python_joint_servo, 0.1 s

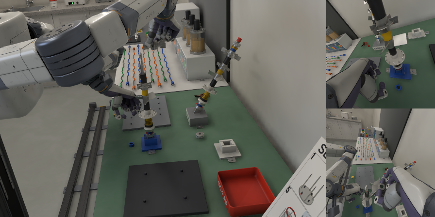R joints 103 33 -87 88 127 -65 2, 515 -6 362, -39 23 -89, 50 86 0, 8, tips 18 30 106, 19 63 108, 7 45 63, -10 43 56, -22 42 51. L joints 62 28 -88 132 29 -113 129, 406 61 92, 8 -18 -98, -84 -54 3, 13, tips 18 -27 106, 18 -66 107, 7 -43 74, -10 -41 66, -21 -39 60. Torso joints 653. Camera 491 -976 612, 3 90 -43, 99 -8 -9
right.servo_j([1.805, 0.582, -1.511, 1.530, 2.221, -1.129, 0.027])
right.gripper.move(0.008)
right.move_thumb(0.018, 0.030, 0.106)
right.move_index(0.019, 0.063, 0.108)
right.move_middle(0.007, 0.045, 0.063)
right.move_ring(-0.010, 0.043, 0.056)
right.move_little(-0.022, 0.042, 0.051)
left.servo_j([1.082, 0.491, -1.542, 2.309, 0.508, -1.977, 2.248])
left.gripper.move(0.013)
left.move_thumb(0.018, -0.027, 0.106)
left.move_index(0.018, -0.066, 0.107)
left.move_middle(0.007, -0.043, 0.074)
left.move_ring(-0.010, -0.041, 0.066)
left.move_little(-0.021, -0.039, 0.060)
torso.move(0.653)

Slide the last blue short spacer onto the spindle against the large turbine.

right.servo_j([1.807, 0.581, -1.509, 1.529, 2.222, -1.131, 0.028])
right.gripper.move(0.000)
right.move_thumb(0.019, 0.037, 0.103)
right.move_index(0.019, 0.055, 0.105)
right.move_little(-0.021, 0.042, 0.052)
left.servo_j([1.222, 0.328, -1.734, 2.197, 0.665, -2.011, 2.568])
left.move_little(-0.021, -0.039, 0.059)
